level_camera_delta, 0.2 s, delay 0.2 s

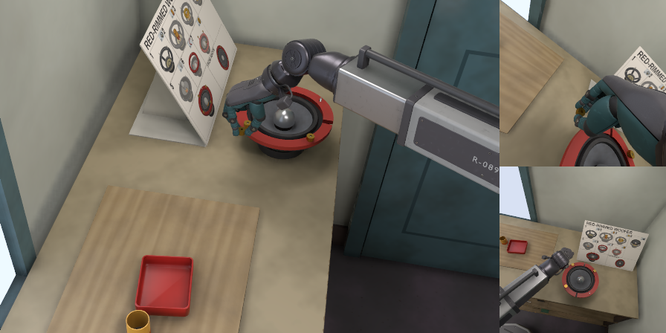R 45 917 1059, 2 100 -1, -97 2 26, 10, tips 15 35 121, 24 59 122, 5 61 122, -8 29 65, -17 31 57. Base. Camera 1059, 5 70 72, 100 -7 0

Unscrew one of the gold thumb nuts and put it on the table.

R470555461502534501490t500506498i500498500m500496499r499500498l500500500 B500500500
